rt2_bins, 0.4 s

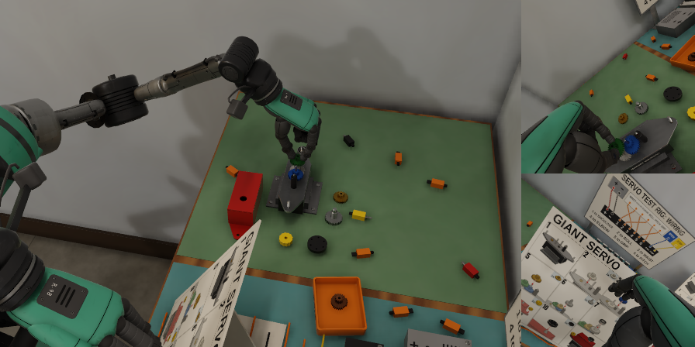R 486 -104 1053, 0 0 -100, 100 0 0, 96, tips 15 -12 123, 21 106 124, 4 106 125, -13 107 122, -28 104 102. L 620 407 893, 5 0 -100, -100 -1 -5, 1, tips 15 -35 125, 16 -57 126, 6 -44 66, -10 -42 59, -22 -40 54. Base. Camera 727 -357 1645, -16 67 -72, 98 22 -1

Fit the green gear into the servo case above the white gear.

0 128 128 128 128 128 128 0 128 128 128 128 128 128 128 128 128 128 128 128 128 128 128 128 128 120 128 128 128 255 128 128 128 128 128 128 128 128 128 128 128 128 128 128 128 128 128 128
